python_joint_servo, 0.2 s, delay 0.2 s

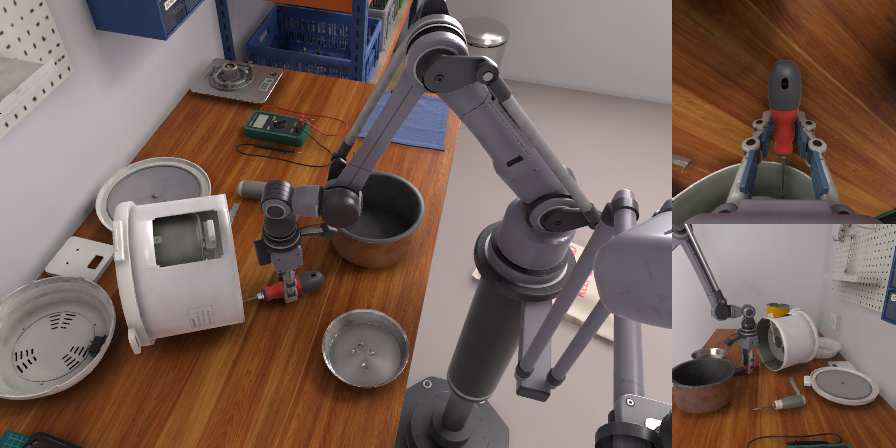R joints -12 41 157 0 90 -23, 409 91 22, 0 1 -100, -59 81 0, 28. Camera 162 634 868, 18 -64 -75, -96 -27 0
arm.servo_j([-0.217, 0.722, 2.739, 0.005, 1.570, -0.408])
arm.gripper.move(0.028)

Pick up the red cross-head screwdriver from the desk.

arm.servo_j([-0.217, 0.640, 2.667, -0.028, 1.645, -0.409])
arm.gripper.move(0.001)
